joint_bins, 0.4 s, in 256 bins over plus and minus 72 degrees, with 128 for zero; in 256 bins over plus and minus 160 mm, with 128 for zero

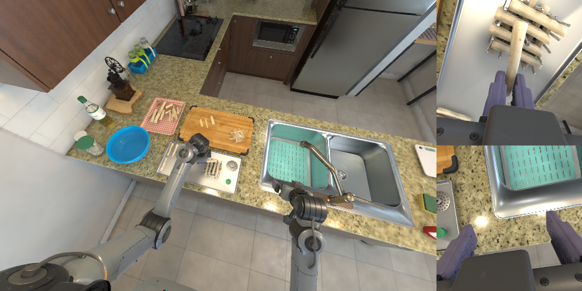R joints -14 5 -5 131 1 -87 5, 428 -231 1161, 50 0 -87, 0 -100 0, 94. L joints 12 -4 -2 85 -24 -98 -47, 496 175 1029, 0 1 -100, -96 -28 0, 13. Torso joints 781. Base. Head 15 63. Camera 221 16 1814, 44 12 -89, 26 -97 0

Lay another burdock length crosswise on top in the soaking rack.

128 128 128 128 128 128 128 255 132 127 125 122 120 130 117 29 128 128 128 128 128 128
